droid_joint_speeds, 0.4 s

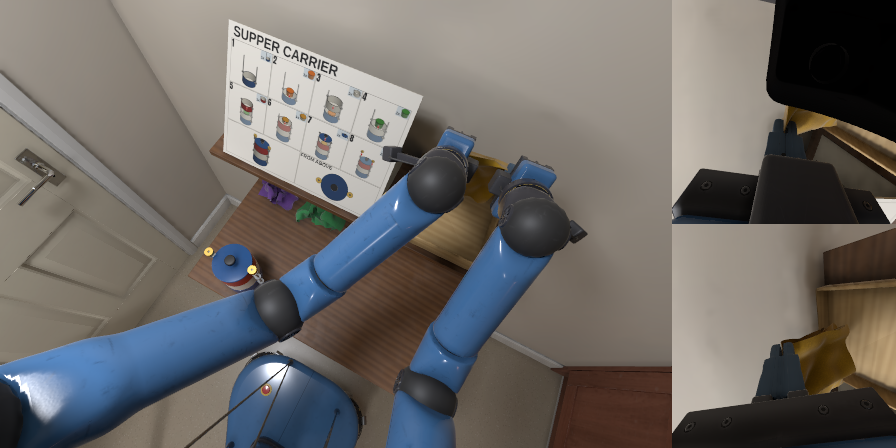R joints -2 37 104 0 -87 -89, 736 -197 530, 81 3 -58, -58 0 -81, 3. L joints -31 47 84 -23 -81 -67, 735 -79 531, 81 -3 -58, -58 0 -81, 3. Torso joints 841. Base. Camera 293 -51 1037, 36 17 -92, 47 -88 2

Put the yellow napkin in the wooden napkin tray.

[0.00, 0.05, -0.28, 0.01, 0.24, 0.00, 0.97, 0.06, 0.07, -0.30, 0.02, 0.23, 0.05, 0.96, 0.000, 0.000, 0.000, 0.000]
